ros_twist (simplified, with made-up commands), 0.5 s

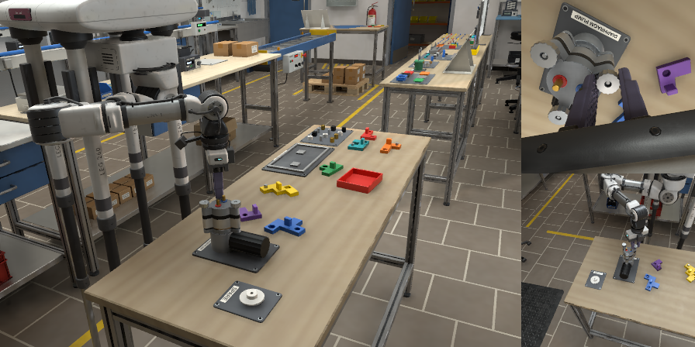R 543 -66 147, 0 -1 -100, -78 62 0, 24. Base. Camera 1315 -788 628, -60 70 -39, 76 64 -4

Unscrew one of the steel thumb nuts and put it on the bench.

twist: {linear: {x: 0.000, y: 0.000, z: 0.000}, angular: {x: 0.00, y: 0.03, z: 2.25}}
gripper: {position: 0.020}
cmd_vel: {linear: {x: 0.000, y: 0.000}, angular: {z: 0.000}}
